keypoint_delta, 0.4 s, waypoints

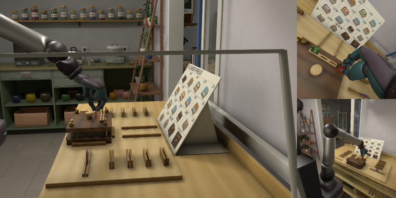R -192 283 1086, 5 100 1, 99 -5 10, 0, tips 15 40 124, 23 53 126, 6 53 125, -10 42 56, -22 41 51. Base. Camera 427, 0 23 97, 100 1 0

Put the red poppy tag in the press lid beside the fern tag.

R508507569508500503507498504t501515495i498492497m500493496r500500500l500500500
